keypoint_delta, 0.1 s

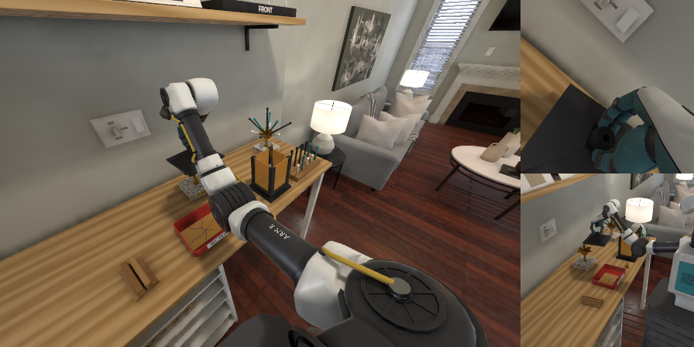R -245 325 561, 1 100 1, -77 0 63, 24, tips 15 28 124, 24 66 125, 6 66 125, -10 42 56, -22 41 51. Base. Head -37 38. Camera 625, 0 62 78, 100 0 0

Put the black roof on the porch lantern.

R553484524487500511510499493t502518495i499490497m500491497r500500500l500500500 B500500500
